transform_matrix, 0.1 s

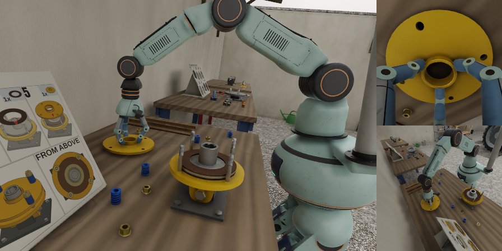R 589 112 850, -1 -1 -100, 97 26 -1, 50, tips 0 -33 146, 28 16 146, -29 18 146. Base. Camera 230 812 1145, 20 -94 -28, -97 -24 11
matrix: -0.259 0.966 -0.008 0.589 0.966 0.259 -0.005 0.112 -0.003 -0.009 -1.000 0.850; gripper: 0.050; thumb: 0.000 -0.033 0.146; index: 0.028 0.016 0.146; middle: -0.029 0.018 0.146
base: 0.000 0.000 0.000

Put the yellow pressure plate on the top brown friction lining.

matrix: -0.259 0.966 -0.005 0.588 0.966 0.259 -0.005 0.112 -0.003 -0.006 -1.000 0.874; gripper: 0.035; thumb: 0.000 0.002 0.129; index: -0.010 -0.006 0.121; middle: 0.012 -0.007 0.119
